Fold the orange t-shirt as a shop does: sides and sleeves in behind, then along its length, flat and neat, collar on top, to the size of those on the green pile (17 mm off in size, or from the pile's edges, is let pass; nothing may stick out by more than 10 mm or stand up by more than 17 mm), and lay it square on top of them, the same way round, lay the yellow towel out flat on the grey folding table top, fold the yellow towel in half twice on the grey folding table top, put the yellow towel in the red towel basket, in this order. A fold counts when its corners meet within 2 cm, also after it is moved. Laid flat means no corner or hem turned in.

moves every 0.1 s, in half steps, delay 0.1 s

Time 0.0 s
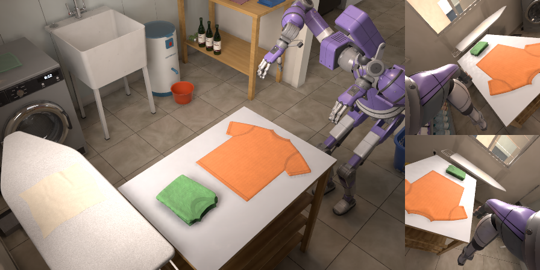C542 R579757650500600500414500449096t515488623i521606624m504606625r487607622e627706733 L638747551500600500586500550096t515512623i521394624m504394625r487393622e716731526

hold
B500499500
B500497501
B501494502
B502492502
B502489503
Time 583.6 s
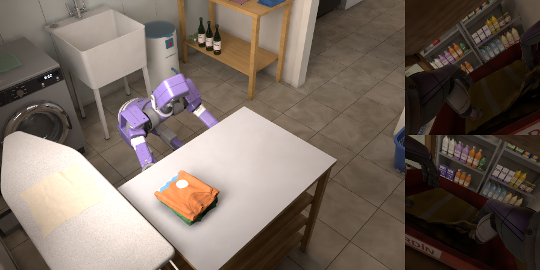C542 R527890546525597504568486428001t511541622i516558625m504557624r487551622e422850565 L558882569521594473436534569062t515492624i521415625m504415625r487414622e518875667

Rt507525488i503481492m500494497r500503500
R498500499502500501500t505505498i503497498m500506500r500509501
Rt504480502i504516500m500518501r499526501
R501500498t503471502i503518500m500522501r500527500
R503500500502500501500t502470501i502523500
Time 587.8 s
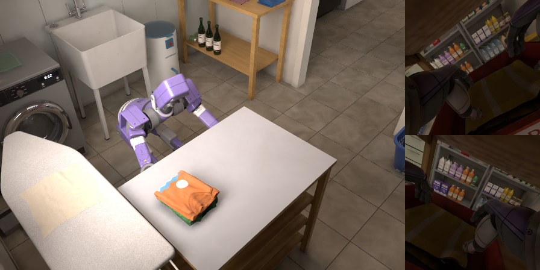C542 R531880541539591489564465432054t515512625i521581625m504581625r487582622e421850565 L558882569521594473436534569062t515492624i521415625m504415625r487414622e518875667

R488510505505500504500
R485512506508500506500
R486512504506500508500
R492512501505500507500
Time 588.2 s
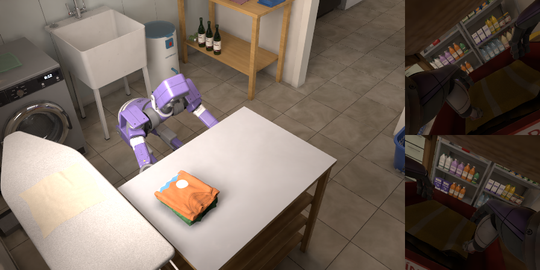C542 R528882542536593492565469431054t515512625i521581625m504581625r487582622e419850564 L558882569521594473436534569062t515492624i521415625m504415625r487414622e518875667

R498510499506500505500
R501510498506500505500
R503510497505500504500
R503510497505500504500
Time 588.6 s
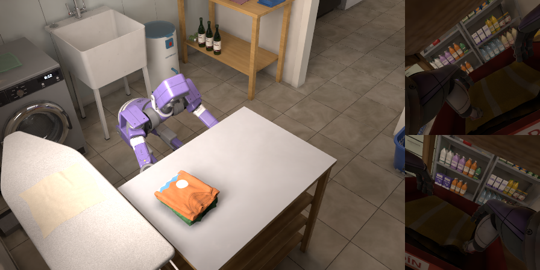C542 R528885542532595496566475429054t515512625i521581625m504581625r487582622e420850564 L558882569521594473436534569062t515492624i521415625m504415625r487414622e518875667

R504508495
R505508497503500503500
R504508495503500503500
R504508495502500504500
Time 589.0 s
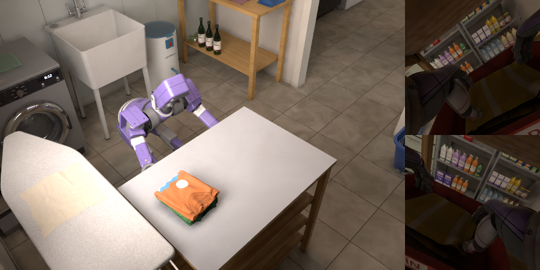C542 R529887541530595499567478429054t515512625i521581625m504581625r487582622e422850565 L558882569521594473436534569062t515492624i521415625m504415625r487414622e518875667

R504508495502500504500
R503506500503500503500
R500502500
hold
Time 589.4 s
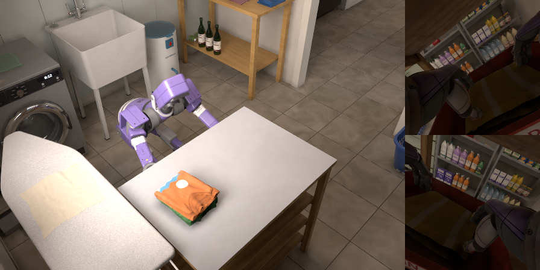C542 R529888541528596501567481428054t515512625i521581625m504581625r487582622e424850566 L558882569521594473436534569062t515492624i521415625m504415625r487414622e518875667

hold
R500492500497500497500
R500486500494500495500
R502484501492500494500
R503486500492500494500
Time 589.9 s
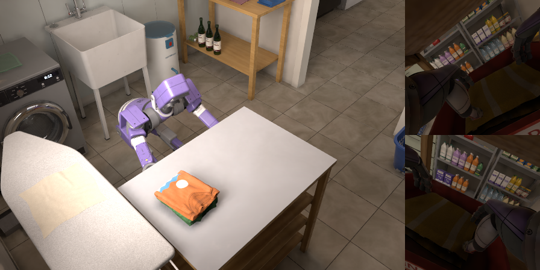C542 R529887541529596499567479429054t515512625i521581625m504581625r487582622e423850565 L558882569521594473436534569062t515492624i521415625m504415625r487414622e518875667

R505484497492500491500
R507482495492500491500e495492496
R507480495490500490500e495494496
R507480495489500491500
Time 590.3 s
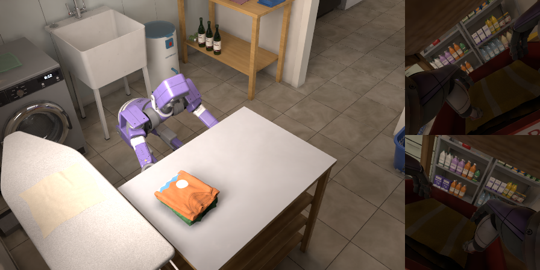C542 R530883540535594494565471430054t515512625i521581625m504581625r487582622e421849565 L558882569521594473436534569062t515492624i521415625m504415625r487414622e518875667

R504490498
R503496500
hold
hold
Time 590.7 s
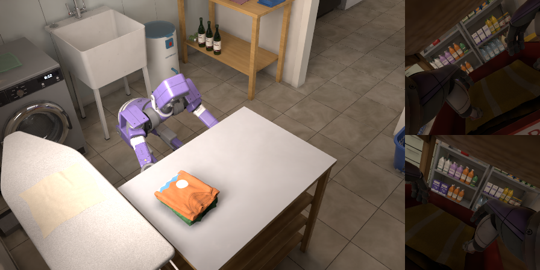C542 R531880539539591488564464432054t515512625i521581625m504581625r487582622e421849565 L558882569521594473436534569062t515492624i521415625m504415625r487414622e518875667

R493490505495500491500 L496488505492500494500
R487480513490498484500 L491476508486500489500e502514523
R485478516490496481500 L488474508484500485500e501516524
R485478516488496480500 L488474508483500483500
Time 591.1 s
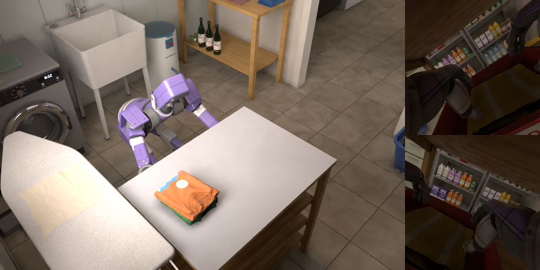C542 R530877541546587485562456435054t515512625i521581625m504581625r487582622e418851564 L557878570527590467438543566062t515492624i521415625m504415625r487414622e518876669

R486478514488496480500 L489474507484500485500
R486476514488496480500 L489474507483500486500
R486478514488496483500 L489476507483500486500
R485480516488496483500 L487474510484500485500
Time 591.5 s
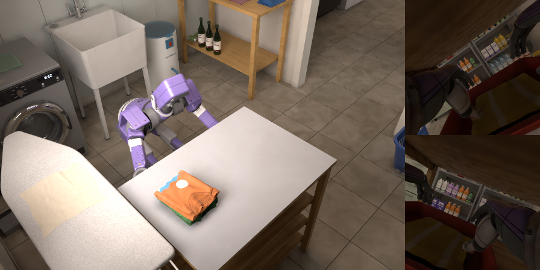C542 R527872544559578479556442441054t515512625i521581625m504581625r487582622e410856564 L554872571537582456444557560062t515492624i521415625m504415625r487414622e516880674

R474480523487498481500 L476476519483500483500
R463478529486500483500e458524504 L464478528483500483500
R458478533484500485500e455522505 L458478533484500485500
R458480533483500486500e458522507 L458480533484500485500
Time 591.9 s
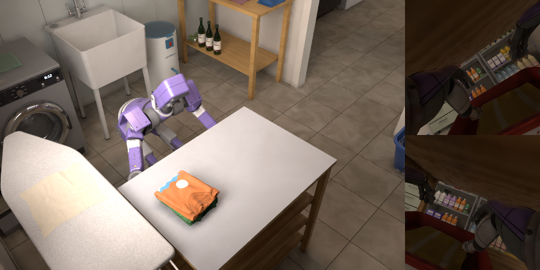C542 R521866549569567472548429449054t515512625i521581625m504581625r487582622e403861564 L549866575546570446452571552062t515492624i521415625m504415625r487414622e513886680

R458480533484500485500e460522508 L458480533484500485500
R459478531484500485500e461522510 L458480533484500485500
R458480533483500483500e463520511 L458480533483500486500
R458482533484500485500 L459480531484500485500
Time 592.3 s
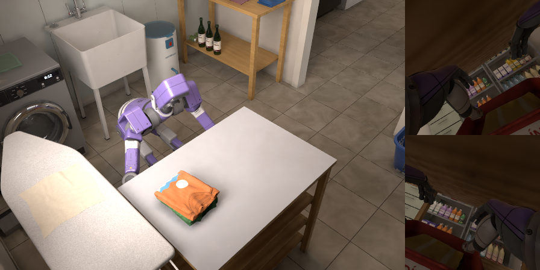C542 R512861556576554464539418458054t515512625i521581625m504581625r487582622e393866566 L539861582554557438462582542062t515492624i521415625m504415625r487414622e508893687

R458484535485500487500 L458484533486500486500e470522530
R455488536485500487500 L454488534486498489500e468524533
R454490537487500487500 L451490538486500489500e464524535
R452490536487500487500 L451490538487500487500e461522535
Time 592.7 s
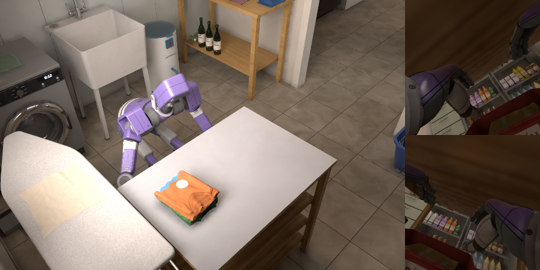C542 R502857564581541458530410468054t515512625i521581625m504581625r487582622e385870569 L530857590559544432470590532062t515492624i521415625m504415625r487414622e501898694

R454488537487500487500 L454490537486500486500e458520535
R454490537487500487500 L454490537487500487500e458518535
R454492537486500489500 L452490536487500487500e457516534
R454490537486500489500 L452488536486500489500e457514534
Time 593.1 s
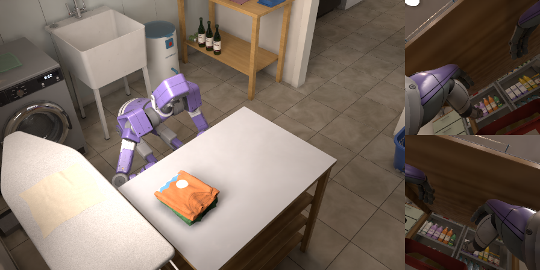C542 R492854572584529455521405478054t515512625i521581625m504581625r487582622e376872572 L519854598563531428479595523062t515492624i521415625m504415625r487414622e492902702

R455490536487500487500 L455490536486500489500e457512534
R458490533487500487500 L458492533487500487500e461508532
R474494520 L472494521e476504519
Le493500505
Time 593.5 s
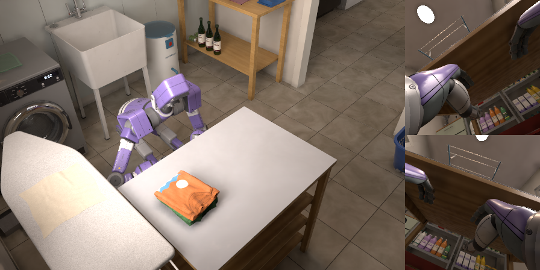C542 R482851579586517452512402487054t515512625i521581625m504581625r487582622e369873575 L510852606565518426488598514062t515492624i521415625m504415625r487414622e483905709

R502500501
R500500500
R500502500
hold
Re497494503 L500502500e497494503
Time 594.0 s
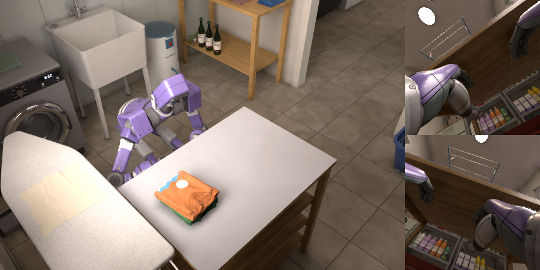C542 R482851580586517452512402487054t515512625i521581625m504581625r487582622e368873576 L509852606565518426488598514062t515492624i521415625m504415625r487414622e482905710

Re496490505 Le494488508
R500502500e496486507 L500502500e492482509
Re495484509 Le493478512
Re495480512 Le491472514
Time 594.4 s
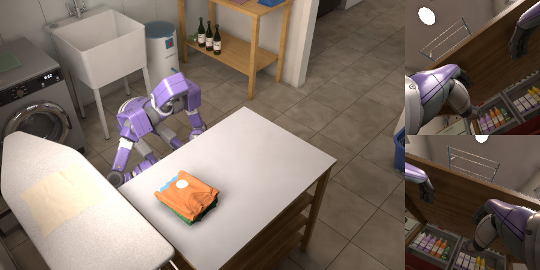C542 R482852580586517452512402487054t515512625i521581625m504581625r487582622e367871576 L509852606565518426488598514062t515492624i521415625m504415625r487414622e481903712

Re494476513 Le490466515
Re496472515 Le492462516
Re496470515 L500502500e495458516
Re496468515 Le499456514
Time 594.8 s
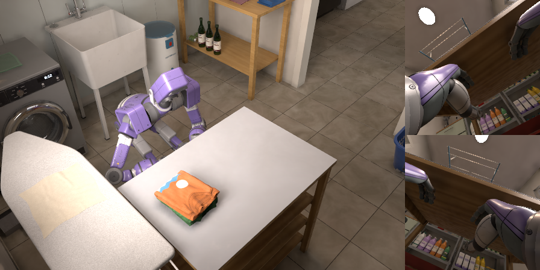C542 R482852580586517452512402487054t515512625i521581625m504581625r487582622e367866579 L510852606565518426488598514062t515492624i521415625m504415625r487414622e479896715

Re497468516 Le500456513
Re499468514 Le501454511
Re499468514 Le501456508
Re500472513 L500500500e501462506
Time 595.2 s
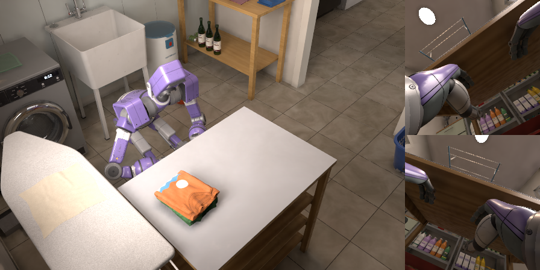C542 R482852580586517453512402487054t515512625i521581625m504581625r487582622e366859582 L509852606565518426488598513062t515492624i521415625m504415625r487414622e479886718

R500500500500500500500e501478511 Le502468504
Re501482508 Le500474503
R500498500 L500498500
Re500492503 Le500490500
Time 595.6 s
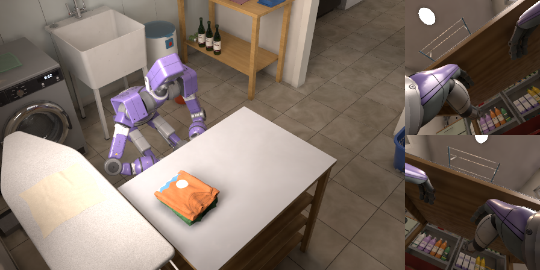C542 R482852580586516453512402487054t515512625i521581625m504581625r487582622e367854585 L509852606565518426488598513062t515492624i521415625m504415625r487414622e479878720

hold
hold
hold
hold
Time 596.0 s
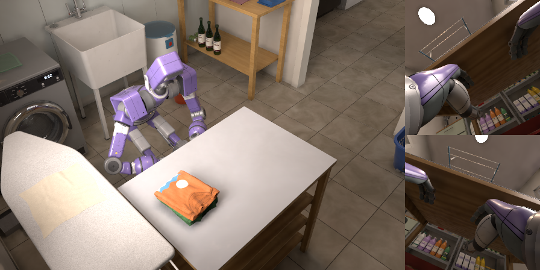C542 R482852580586517452512402487054t515512625i521581625m504581625r487582622e367853585 L509852606565518426488598514062t515492624i521415625m504415625r487414622e479877720

R486500517498500499500t500499500i500502500m500502500r500502500 L488500518496500499500t500501500i500499500m500499500
R472502534497500497500t500493500i500508500m500508500r500508500 L474502535t500506500i500494500m500493500r500494500
R467504543495500496500t500487500i500513500m500513500r501513500 L467502543495500496500t500512500i500488500m500488500r500488500
R469504542495500496500t500484500i500513500m500516500r501515499 L469504542t500515500i500488501m500484500r500485500
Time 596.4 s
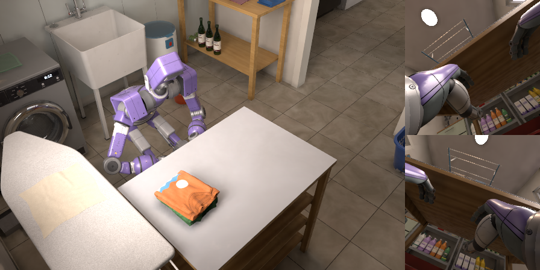C542 R479852583587515452511401488059t515510625i521584626m504584625r487585622e364853586 L507852610565516426489599512066t515494624i521412626m504413625r487412622e478877723

R470504540495500496500t500483499i500513500m500516500r500516499 L470504540497500497500t500514499i500487499m500486500r500486499
R470504540497498497500t500489498m500512500 L469504542495500496500i500492498
R470504543497498497500i500507499r500506500 L469504542495500496500
R469504542495500496500r500502500 L469504542495500496500
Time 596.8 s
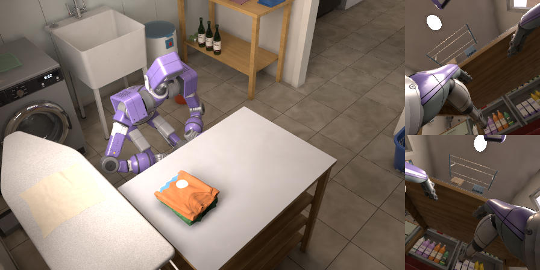C542 R472853592587512452509401491096t515490624i521602625m504604626r487605621e360855590 L500853619565513425491599509096t515511623i521397625m504395625r487395621e477875732

R466502545495500496500t500499500r500501500e487502510 L467500543495500496500t500501500
R466498547495500496500 L465498546495500496500
R466496547495500496500 L465496549495500496500
R465496549497500495500 L465496549495500496500
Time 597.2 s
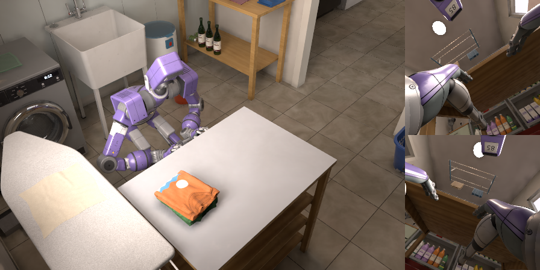C542 R465853602587508452506400494096t515488623i521605624m504606626r487607621e357855592 L492853629565508425494600506096t515512623i521397625m504394625r487394621e476872740

R465496549497500495500 L464494548495498496500
R466496547495500496500 L466496545497498495500
R479496529 L480498528
L494500508498500499500
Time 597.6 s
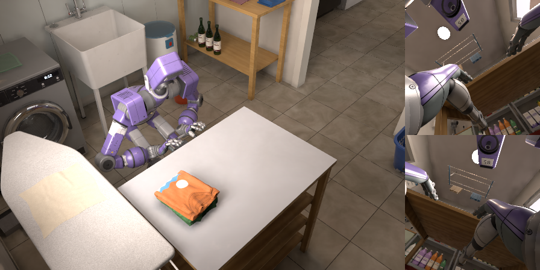C542 R457852613587504451503400497096t515488623i521606624m504607626r487607621e353857597 L485852639566504425497600503096t515512623i521397625m504394625r487394621e474867748

L501500498
hold
hold
L500500500
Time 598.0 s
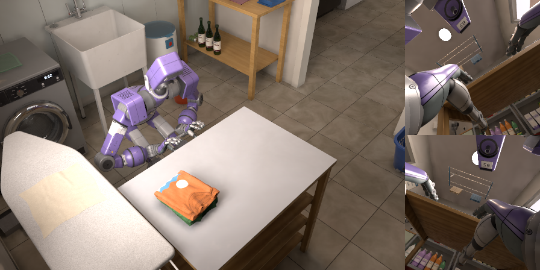C542 R456852614587503452503400498096t515488623i521606624m504607626r487607621e353857597 L484852640566503425498600502096t515512623i521397625m504394625r487394621e475867749

R500498500 L500496500
R500490500e495490506 L499488502e503488500
R500478500498500499500e491478514 L499478502e506476499
R499466502e488468518 L500468500e504466498
R499460502e488462518 L500460500498500499500e503460500
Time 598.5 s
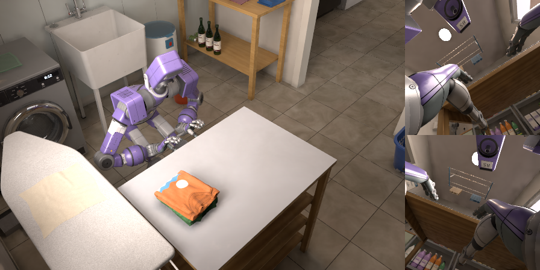C542 R456849614587503452502400498096t515488623i521606624m504607626r487607621e352854598 L484849640566503425498600502096t515512623i521397625m504394625r487394621e475865749

R500450500e488456518 L500448500e503456500
R500446500e489456514 L500446500e502456501
R500452500e491458514 L500452500e499456502
R500460500e493460512 L500460500e499458502
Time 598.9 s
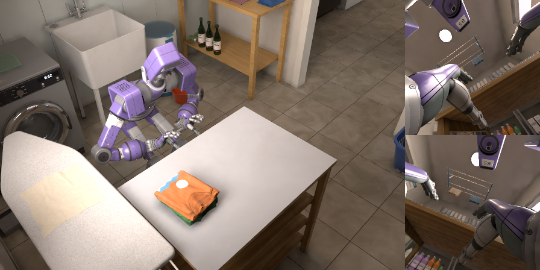C542 R456838614587503451502400498096t515488623i521606624m504607626r487607621e349845602 L484838640566502425498600501096t515512623i521397625m504394625r487394621e476855748

R500460500e494460511 L500462500e499460502
R500462500e495460509 L500462500e499460502
R500462500e495460509 L500462500e499460502
R500460500e495460509 L500460500e500460500
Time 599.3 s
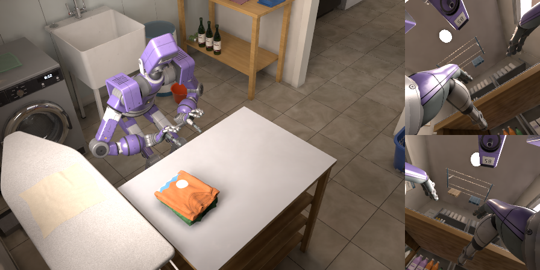C542 R456829614587503452502400498096t515488623i521606624m504607626r487607621e348836605 L484829641566502425498600501096t515512623i521397625m504394625r487394621e475846749

R500462500e495462509 L500462500e500460500
R500462500e495462509 L500462500e499460502
R500460500e496462507 L500460500e499460502
R501458498e496462507 L500458500e499460502
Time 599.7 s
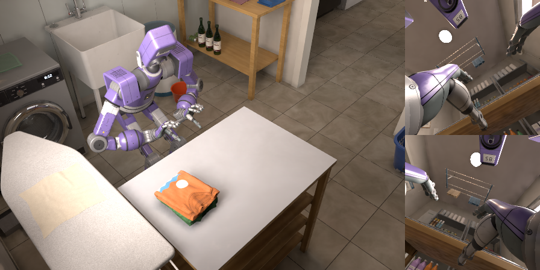C542 R456820614587503452502400498096t515488623i521606624m504607626r487607621e347828607 L484820641566502425498600501096t515512623i521397625m504394625r487394621e475838749

R501462498e496462507 L500460500e499462502
R500460500e496462507 L501460498e499462502
R500460500e495462509 L501460498e499462502
R500460500e495464509 L500462500e499462502
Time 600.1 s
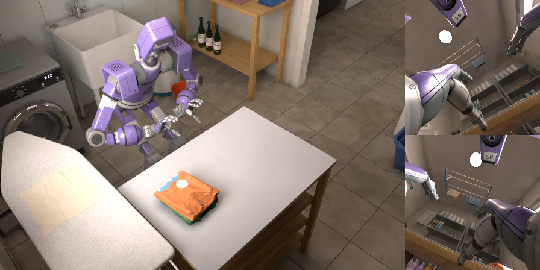C542 R456811614587503452502400499096t515488623i521606624m504607626r487607621e346820608 L484811640566502425498600501096t515512623i521397625m504394625r487394621e475829749

R500462500e496464507 L500462500e499462502
R500464500e495464509 L500464500e500462500
R500470500e497466510 L500470500502500501500e500462500
R500482500e497476510 L500482500e499472502
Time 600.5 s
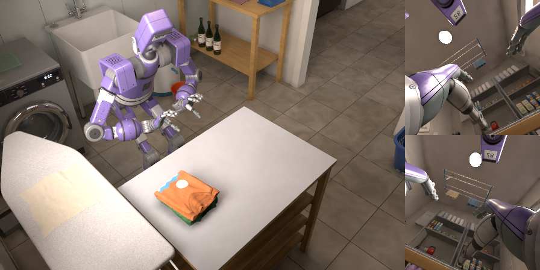C542 R456803614587503452502400498096t515488623i521606624m504607626r487607621e345811610 L484803640566502425498600501096t515512623i521397625m504394625r487394621e475821749

R500492500e496492507 L500492500
hold
hold
hold
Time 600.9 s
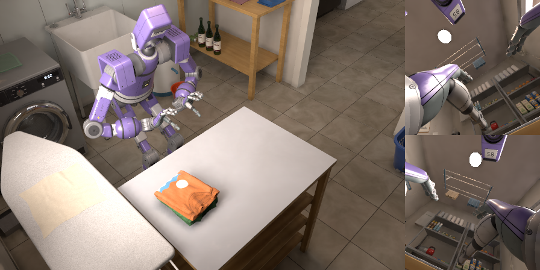C542 R456801614587503452502400498096t515488623i521606624m504607626r487607621e345809612 L484801640566503425497600502096t515512623i521397625m504394625r487394621e474817749

hold
hold
hold
hold
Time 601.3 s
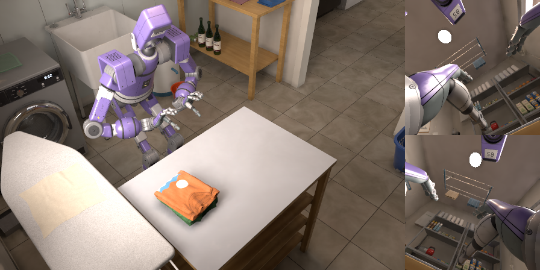C542 R456800614587503452502400498096t515488623i521606624m504607626r487607621e345809612 L484800640566503425498600502096t515512623i521397625m504394625r487394621e474817749

R500500500
hold
hold
hold
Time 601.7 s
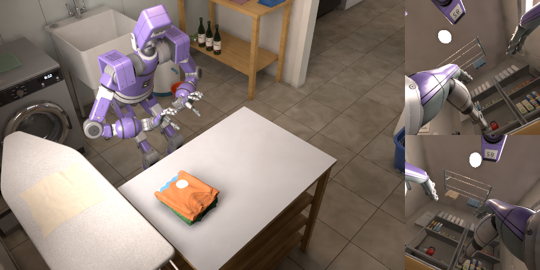C542 R456800614587503452502400498096t515488623i521606624m504607626r487607621e345809612 L484800640566503425498600502096t515512623i521397625m504394625r487394621e474817749

done
